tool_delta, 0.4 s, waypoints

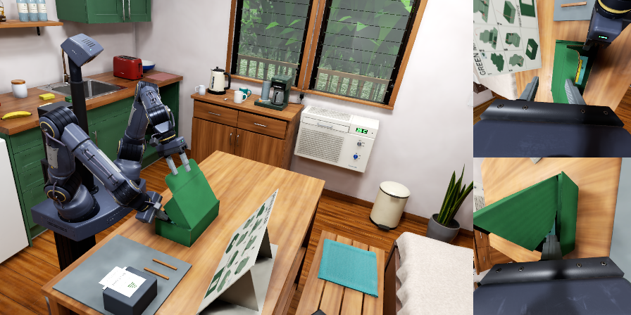R -203 806 1058, 50 75 44, -23 60 -77, 0. L -151 620 1114, 43 88 -19, -81 47 35, 54. Base. Camera 899, 4 44 90, 99 -10 0

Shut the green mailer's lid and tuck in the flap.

R497506505499499500501 L500512502500500500501 B500500500
